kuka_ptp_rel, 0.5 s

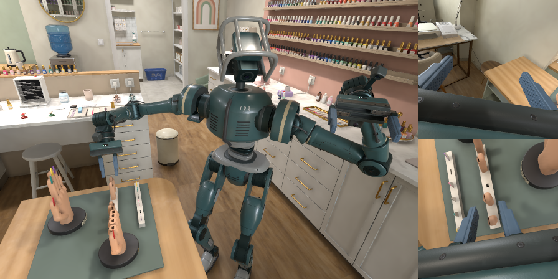R joints 39 71 -30 107 -89 73 -22, 480 -323 120, 37 41 -84, 74 -67 0, 34. L joints 18 75 46 131 -110 88 30, 377 423 444, 97 11 -23, 10 -99 -2, 110. Torso joints 382. Base. Camera 957 334 652, -79 -40 -46, -47 88 3

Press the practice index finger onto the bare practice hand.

R: PTP_REL {A1 -3.24, A2 3.49, A3 0.86, A4 0.77, A5 2.34, A6 -2.78, A7 -1.85}
L: PTP_REL {A1 0.03, A2 0.04, A3 0.02, A4 0.04, A5 0.03, A6 0.03, A7 0.05}
